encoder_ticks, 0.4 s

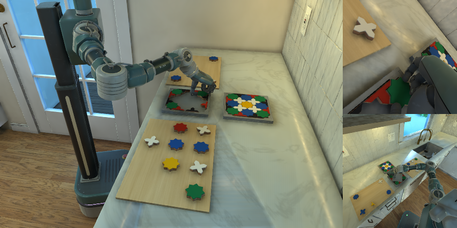R joints 75 74 -80 113 59 -59 43, 537 -283 15, 0 0 -100, 100 6 0, 26, tips 16 19 107, 16 75 107, 6 45 63, -10 43 56, -22 42 50. Torso joints 667. Base. Camera 246 -1253 610, 12 81 -57, 99 -16 -1
2899,2888,1141,3339,2725,1381,2542,26,16,19,107,16,75,107,6,45,63,-10,43,56,-22,42,50,667,0,0,2048

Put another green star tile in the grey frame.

2897,2888,1140,3338,2723,1383,2542,29,15,17,108,16,78,108,6,45,63,-10,44,55,-22,42,50,667,0,0,2048
